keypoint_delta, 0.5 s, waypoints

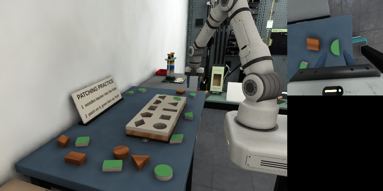R 314 352 1233, 0 100 0, 92 0 -40, 53. Base. Camera 420, 0 32 95, 100 1 0

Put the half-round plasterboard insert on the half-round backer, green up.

R499539499499499499500499501 B500500500
